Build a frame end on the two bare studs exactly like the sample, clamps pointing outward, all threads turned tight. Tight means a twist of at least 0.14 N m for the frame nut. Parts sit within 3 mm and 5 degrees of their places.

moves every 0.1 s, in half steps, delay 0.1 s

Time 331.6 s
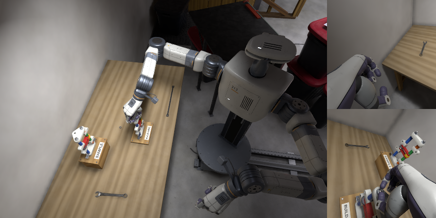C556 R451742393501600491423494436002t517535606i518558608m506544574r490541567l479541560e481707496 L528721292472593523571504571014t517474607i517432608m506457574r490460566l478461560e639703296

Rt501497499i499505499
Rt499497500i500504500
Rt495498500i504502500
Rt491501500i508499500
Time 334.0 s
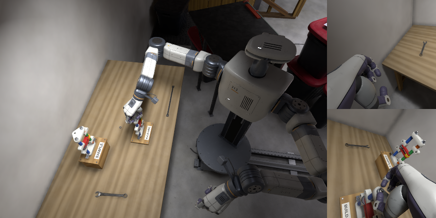C556 R451742393501600491423494436006t517532606i519563608m506544574r490541567l479541560e481707496 L528721292472593523571504571014t517474607i517432608m506457574r490460566l478461560e639703296

Rt490502500i508496500
Rt496503500i504495499
Rt501505499i499494498
Rt504506499i496493498
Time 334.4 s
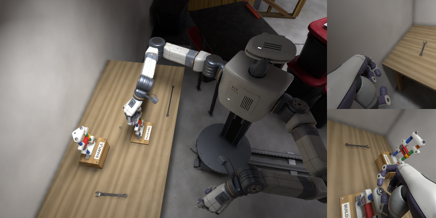C556 R451742393501600491423494436003t507534606i528559608m506544574r490541567l479541560e481707496 L528721292472593523571504571014t517474607i517432608m506457574r490460566l478461560e639703296

Rt504505499
Rt504503499
Rt505503499i497497499
Rt505502498i496498498
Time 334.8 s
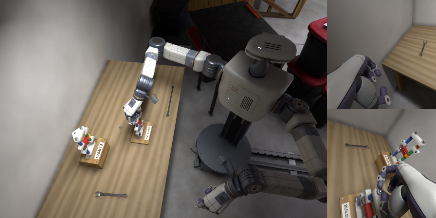C556 R451742393501600490423494436000t509537606i526556608m506544574r490541567l479541560e481707496 L528721293472593523571504571014t517474607i517432608m506457574r490460566l478461560e639703296

Rt506502498i496498498
Rt506503498i496498498
Rt506503498i496497498
hold
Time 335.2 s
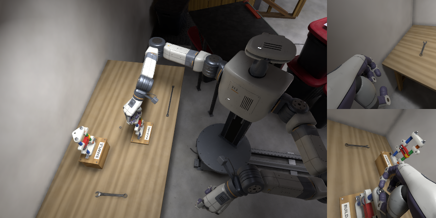C556 R451742393501600490423494436001t514535606i521558608m506544574r490541567l479541560e481707496 L528721292472593523571504571014t517474607i517432608m506457574r490460566l478461560e639703296

Rt504503498
Rt502499500i499500500
Rt502498500i499503500
Rt502497500i499505500
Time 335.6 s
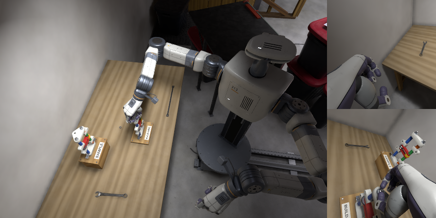C556 R451742393501600491423494436002t517534606i519558608m506544574r490541567l479541560e481707496 L528721292472593523571504571014t517474607i517432608m506457574r490460566l478461560e639703296

Rt499498500i501504500
Rt494499500i505502500
Rt490501500i509498500
Rt489502500i509496500
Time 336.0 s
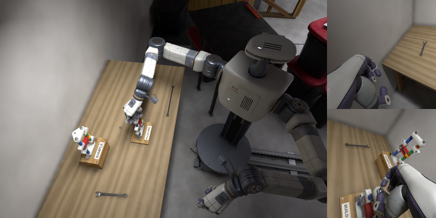C556 R451742393501600491423494436006t515532606i521563608m506544574r490541567l479541560e481707496 L528721292472593523571504571014t517474607i517432608m506457574r490460566l478461560e639703296

Rt494503500i506495499
Rt499505500i500495499
Rt504506499i497494498
Rt505506499i496494499
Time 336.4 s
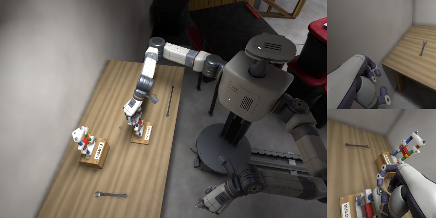C556 R451742393501600491423494436000t508536606i528557608m506544574r490541567l479541560e481707496 L528721292472593523571504571014t517474607i517432608m506457574r490460566l478461560e639703296

Rt504503499i497496499
Rt504503499i497497499
Rt505502498i497498498
Rt505502498i496498498
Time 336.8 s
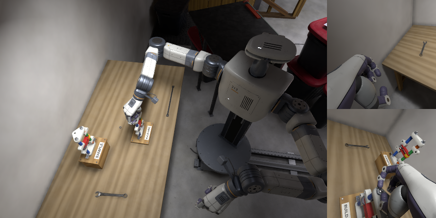C556 R451742393501600490423494436000t509536607i525556608m506544574r490541567l479541560e481707496 L528721292472593523571504571014t517474607i517432608m506457574r490460566l478461560e639703296

Rt506502498i496498498
Rt506503498i496497498
Rt506503498i497497498
Ri498497498
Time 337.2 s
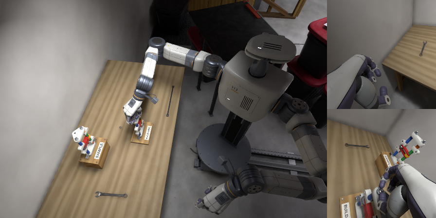C556 R451742393501600490423494436001t515535606i521558608m506544574r490541567l479541560e481707496 L528721292472593523571504571014t517474607i517432608m506457574r490460566l478461560e639703296

Rt504503498
Rt502499500i499502500
Rt502497500i499505500
Rt500497500
